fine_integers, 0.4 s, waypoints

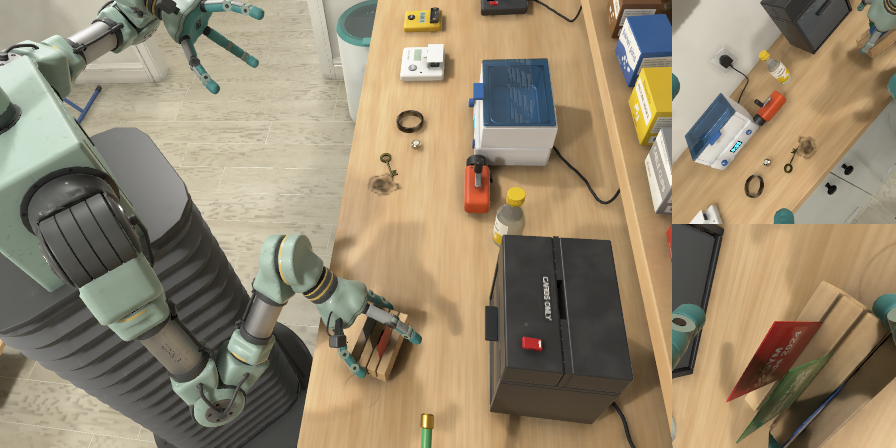R 331 -431 61, 32 -57 -76, -37 66 -65, 127, tips 0 -67 151, 66 33 148, -66 33 148. L 400 21 388, 36 -81 -46, -93 -35 -11, 142, tips 0 82 147, 71 -41 147, -71 -41 147. Camera 140 -750 918, 25 54 -80, 80 -59 -14
33148,-43059,6098,-7122,26954,-10047,12746,0,-6720,15078,6632,3330,14818,-6599,3301,14847,40040,2105,38751,18583,-13831,12276,14210,0,8202,14656,7110,-4104,14652,-7110,-4104,14652

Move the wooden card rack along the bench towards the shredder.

32744,-43343,5274,-7125,26972,-10065,11338,0,-6706,15081,5207,3037,15139,-5156,2961,15177,40109,2201,38735,18586,-13833,12286,14210,0,8202,14656,7111,-4104,14652,-7110,-4104,14652
